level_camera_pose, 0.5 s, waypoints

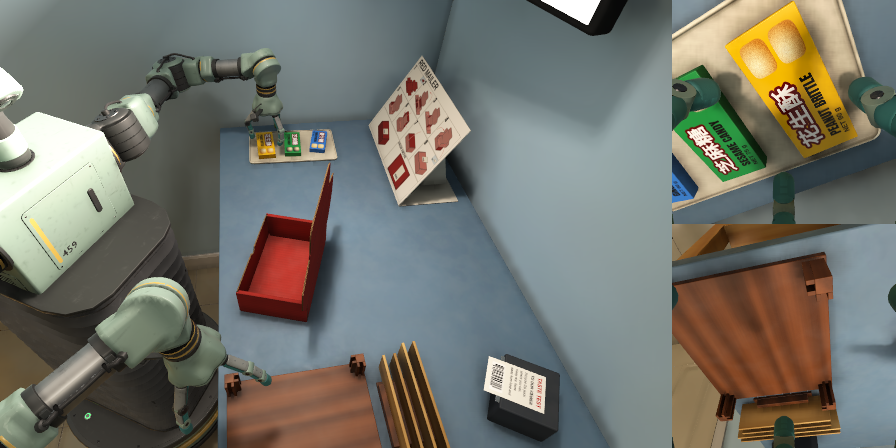R -163 715 276, 20 98 1, 50 -11 86, 142, tips 0 -82 147, 71 41 147, -70 41 147. L -176 813 1137, 0 100 0, -98 0 -19, 95, tips 0 56 147, 48 -28 146, -47 -28 147. Base. Camera 870, 4 74 67, 100 -5 0
R459679319520598501550489586142t500500500i500500500m500500500 L456703534500600500402500481095t500500500i500500500m500500500 B500500500

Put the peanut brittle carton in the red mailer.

Ri499500500m501500500 L456713534500600500402500481093t500498500i498501500m502501500
